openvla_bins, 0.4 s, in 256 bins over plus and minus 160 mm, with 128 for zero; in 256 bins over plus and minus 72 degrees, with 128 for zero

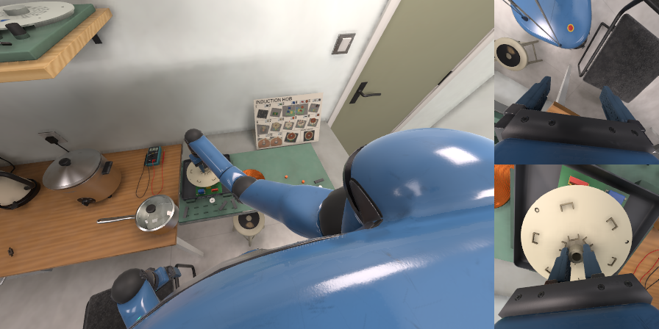R -220 17 869, 0 58 82, -77 52 -37, 26. L -307 444 616, 0 57 82, -79 51 -35, 94. Base. Camera 1620, 0 -57 -82

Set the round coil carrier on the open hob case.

128 129 130 128 128 128 0 128 128 128 128 128 128 255 128 128 128
